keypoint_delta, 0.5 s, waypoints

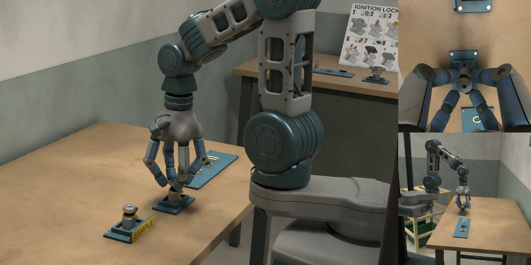R -22 531 1323, 0 100 1, -32 -1 95, 30, tips 0 -25 157, 25 0 158, 0 25 157, -25 0 157. Camera 594, 2 31 95, 100 -6 0

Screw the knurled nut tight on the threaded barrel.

R501500500527500545468500453t500501500i500500500m500500500r500500500
